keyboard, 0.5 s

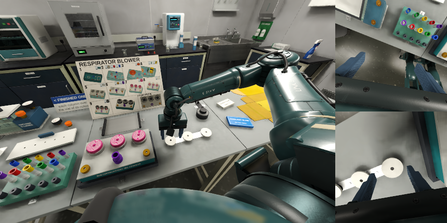R 18 421 311, -1 100 1, -99 -1 -11, 68. L -531 209 41, 0 100 0, 90 0 43, 110. Base. Head -26 41. Camera 474, 0 66 75, 100 0 0

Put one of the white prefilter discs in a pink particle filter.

R> a3 f24 s2
